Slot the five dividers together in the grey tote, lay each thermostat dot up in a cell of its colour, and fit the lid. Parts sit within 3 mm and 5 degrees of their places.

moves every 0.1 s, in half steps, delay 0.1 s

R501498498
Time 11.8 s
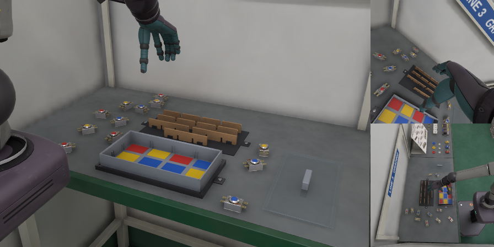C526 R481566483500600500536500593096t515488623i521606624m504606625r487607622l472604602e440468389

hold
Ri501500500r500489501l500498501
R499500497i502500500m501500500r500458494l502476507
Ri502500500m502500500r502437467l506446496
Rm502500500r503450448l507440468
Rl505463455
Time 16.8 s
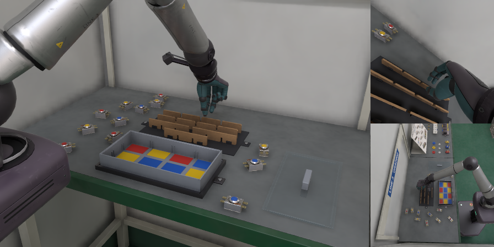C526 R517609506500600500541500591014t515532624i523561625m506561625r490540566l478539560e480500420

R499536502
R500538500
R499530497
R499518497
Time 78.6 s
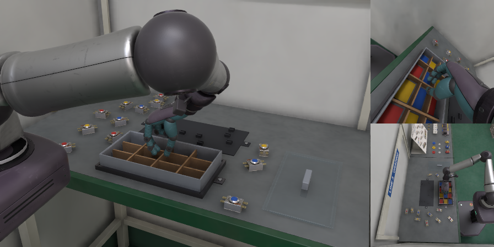C526 R486611450497600503409496541015t515532625i524562626m506562626r490540566l478539559e498527361

hold
hold
hold
hold
Rt500496501i499506502m500496497
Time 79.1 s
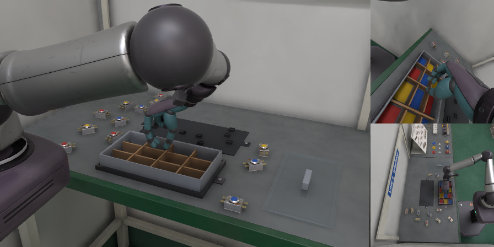C526 R486607450497600502409496541015t515532625i524562626m506562626r490540566l478539559e497526360

Rt500482502i498521503m499486485
Rt500467501i494534501m499482468
Rt500463497i495534496m499489460
Rt500473496i494522495m501497469
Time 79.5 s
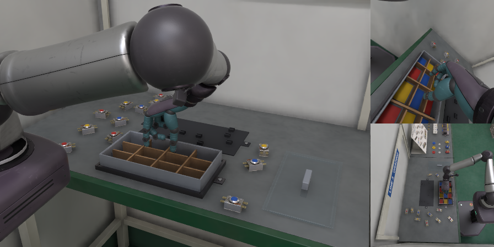C526 R486607450497600502409496541045t515508627i520590628m505544600r490540566l478539559e497526360

Ri496511497m501500483
Rm501500492
hold
hold
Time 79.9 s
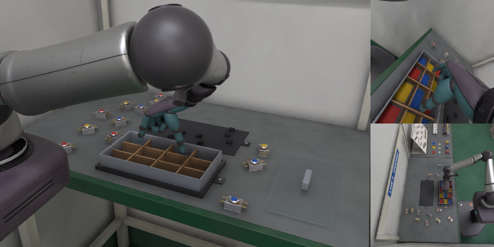C526 R486607450497600502409496541072t515488623i516605624m506544575r490540566l478539559e497526360

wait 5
R512498502497508501500t500508502i499492502
R529496507495516503500t500516501i499481502
R553494512492528504500
R570492518491536503500t500511500i500488500
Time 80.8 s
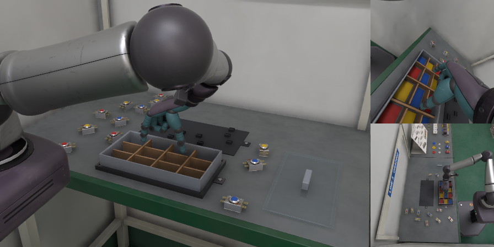C526 R489607450496600501411496545054t515499625i515592626m506544574r490540566l478539559e498526361

R579492521490542505500t500512500i500489500
R583492522490542505500t500514500i500488500
R585492523490544505500t500512500i500488500
R586492521489544507500t500510500i500495500
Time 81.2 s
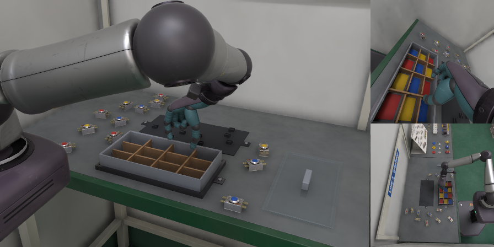C526 R502606454493600497423497564031t515515624i515577626m506544574r490540566l478539559e498526364

R586492521491544508500t500508500i500494500
R588494521491544508500t501500499i501495499
R588494520493544508500t501505499i501489498m500500498r500500498l501500498
R586494521493544508500t500502500i500497500m500499500r500501500l501500500e511518526
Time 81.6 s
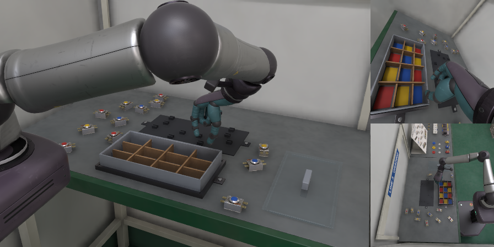C526 R514605456487599494439497579020t515522624i515571625m506544574r490540566l478539559e499527367

R586496519493544508500t500507499i500495499m500500499r500500499l500500499
R586496521493544510500t500500501i500504501m500500502r500500501l500500501
R586496519494544511500i500503501m500500501
R586498519494544511500
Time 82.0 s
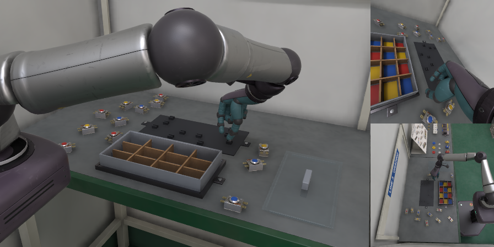C526 R530604460479598494464498593015t515526624i516567625m506543574r490540565l479539559e502530374

R586500519495544509500
R586500519497544510500
R584504518496544511500
R583508518498542512500
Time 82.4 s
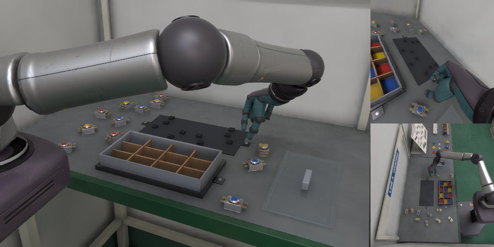C526 R543604463473596497485499599017t515524625i516569626m506543574r490540566l479539559e503533379

R569514515499538510500
R551520510500530506500
R530514505499520504500
R514508502
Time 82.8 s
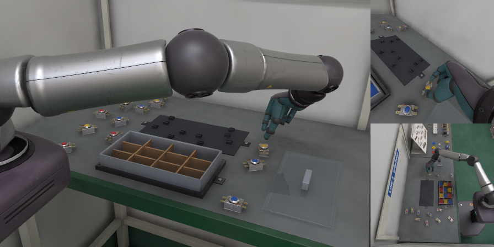C526 R555607466466594502506500600017t515524625i516569626m506543574r490540566l479539559e505539385

R504500499500504500500
hold
hold
hold
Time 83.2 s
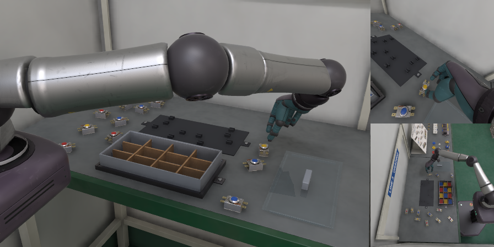C526 R557608466466594504511500599017t515524625i516569626m506543574r490540566l479539559e505540386

R484520503
R473540506
R473552504500502500500
R482546503
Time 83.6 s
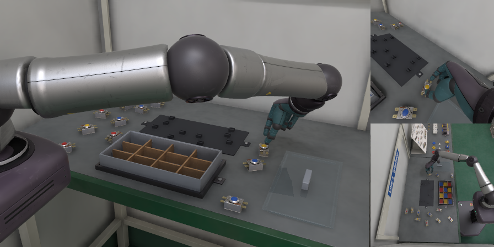C526 R554611467466594504511500599017t515524625i516569626m506543574r490540566l479539559e505541385

R491532501
R496518501
hold
hold
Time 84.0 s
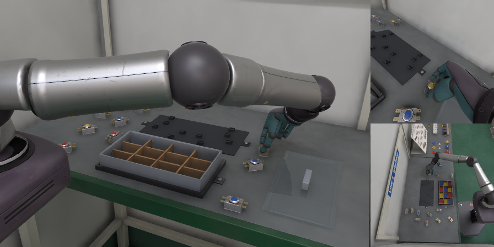C526 R553617467466594504512500599017t515524625i516569626m506543574r490540566l479539559e505543385

Rt500507500i500494500
hold
Rt499507499i499499499
Rt499506498i500494498
Rt500511497i501488497m500500498r500500498l500500498
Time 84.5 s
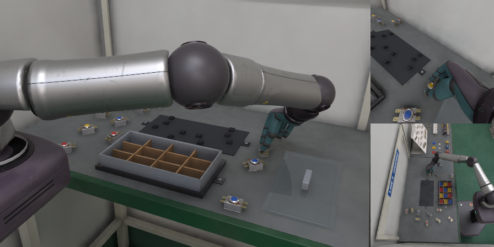C526 R553617467466594504512500599012t516528625i515566626m506543574r490540566l479539559e505543385

Rt500511497i502487497m500500497r500500497
Rt500512497i502487497m500500497r500500497l501500497
Rt500513496i502487496m500500497r500500497
Rt500514496i502486496m500500497r500500497l501501498
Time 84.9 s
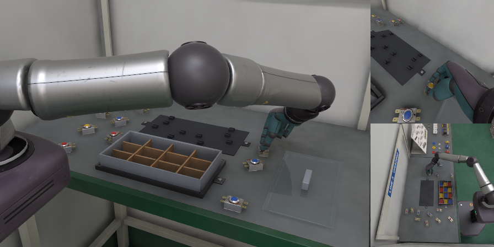C526 R553617468466594504512500599009t516530624i515564625m507543571r490540563l479539557e505543385

Rt500515495i502485495m500500497r500500497l500500498
hold
Rm500500497r500500497l500500498
hold
R497488497m500500497r500501498l500501498e500500494
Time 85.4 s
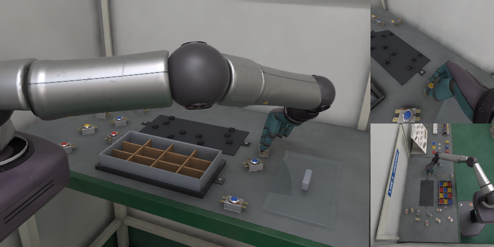C526 R553617468466594505512500599009t516530624i515563625m507544566r490540558l479540553e505543385

R497462497
R491440495500492500500t500513496i502487496m500501498r499501499l500501498
R483428488498478499500t500509498i501492498m500501498r499501499
R468436482498464499500t500507498i501493498m500501499r499502499l500501500
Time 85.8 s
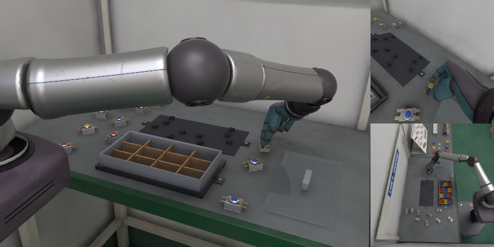C526 R552610467466594503508500600009t515530624i515564625m507544563r490541557l478541551e505540384

R455450475498456499500m500500501r500501500
R447462469498454499500
R440470464498452499500t501508498i501492498r500500501
R437476461498452499500t501507498i501493498
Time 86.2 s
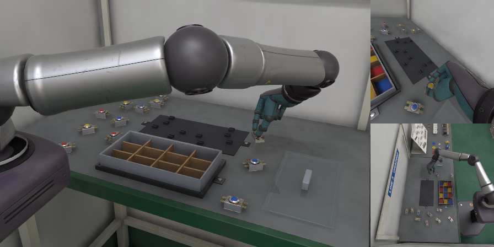C526 R546603463467594495487501599009t515530624i515563625m507544564r490542557l478542552e504537384

R436480463498452499500
R434484462497452501500t501509498i501492498
R434486462497452501500t500508498
R435490461498454499500
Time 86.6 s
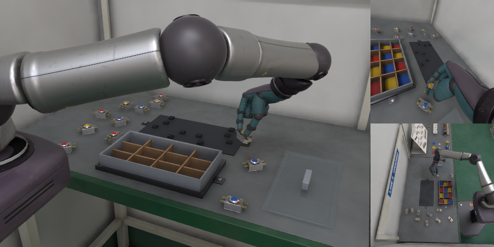C526 R535600456470594484458502590009t515530624i515564625m507544564r490542558l478542552e503532381

R433492460498454499500e495484482
R433494460498454499500i501493498
R433496460498452499500m500500501l501499501
R433500460498452499500i501492498
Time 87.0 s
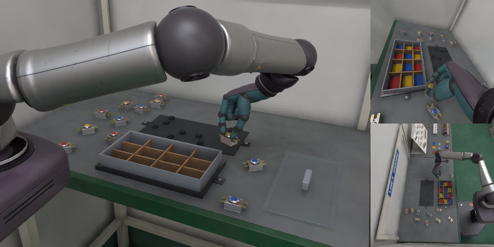C526 R525600449476594476436504576009t514530624i515564625m507544564r490542558l478541552e502529378

R433502460498452499500i501493498
R433504460498454499500
R434510462498454499500
R441516467500456500500
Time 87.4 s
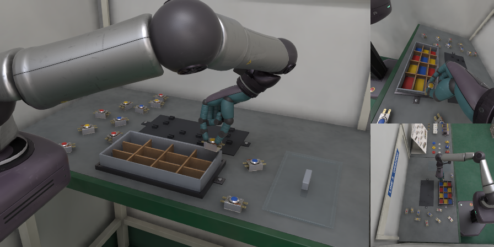C526 R515601443484594469418505557009t514530624i515564625m507544565r490542558l479541553e501525376

R452520472501462498500
R468518482501474498500
R482512490500486500500e503508499
hold
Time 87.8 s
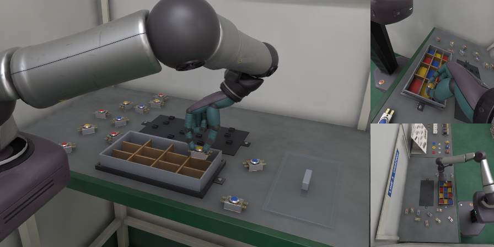C526 R509603439490594468410505542009t514530624i515564625m507544565r490542558l479541553e500525376

hold
hold
hold
R496518499
R496540499501502498500
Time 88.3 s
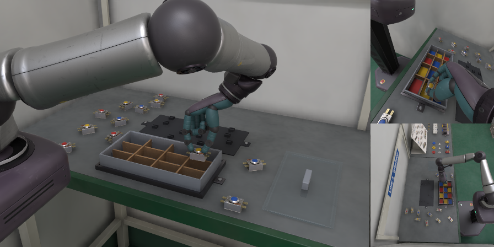C526 R509604439490594467409505541009t514530624i515564625m507544565r490542558l479541553e501526376

R496556499
R496556499t501507499
R496544499500502500500t501504499i501496499m500500502r500500502l500500501
R496530499t501499500i500501500m499499505r500498503l500500503
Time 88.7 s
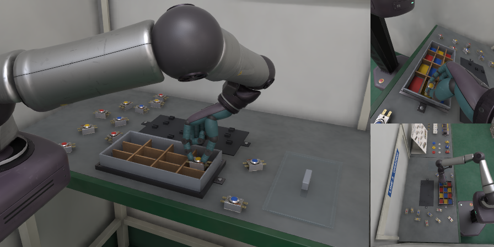C526 R508611439490594467409505542009t514530624i515564625m507544565r490542558l479541553e502529376

Rt501496500i500504500r500497504l500499503
Rt500495500i499505500r500498504
Rm500500502l500500502
Ri500502500m500500502r500500502l500500502
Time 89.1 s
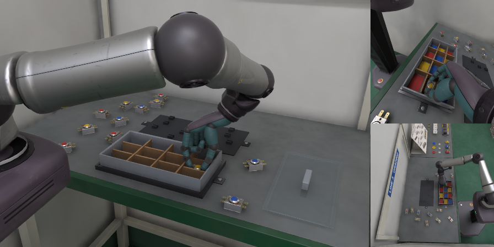C526 R508615439490594467410505542013t515527624i515567625m506543570r490539562l478540556e502531376

Rm500500502r500500502
Rm500500502l500500502
R498486499t500497500i500504500m500500502r500501501
R498462499t499496501i499504501m500500502r500501501l501500501
R477442505500494500500t500496501e491470495
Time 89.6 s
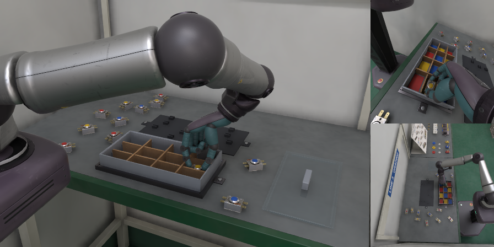C526 R508615439490594467410505542014t515526624i516568625m506543573r490540565l478540559e502531376

R442438517500486500500t500499500i499500500e489462503
R404448531500476500500t500501500l500499501e489462513
R381462538499472502500e492468527
R371474543501470503500t500501500i500499500e496478539
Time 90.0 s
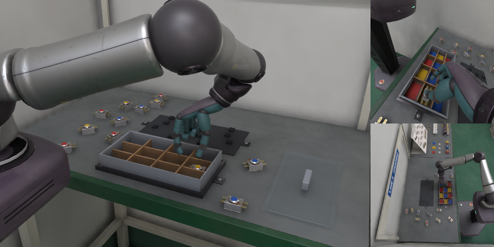C526 R502606441492594467407505537018t515523624i515570626m506543574r490540566l479540559e501525377

R367484544501468503500
R367488544501468503500
R365492543501470503500
R365494543501470503500e497498575
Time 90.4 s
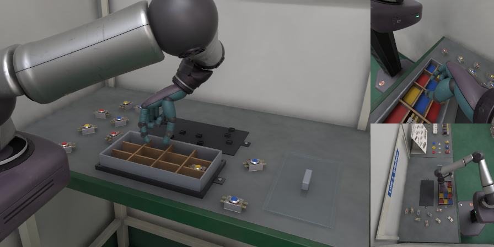C526 R481603449497594466402504520017t515524625i515570626m506543574r490540566l478539560e500522384

R365496543499470502500e495500582
R365498543499470502500e494508592
R365500543501470504500
R365502543501470504500
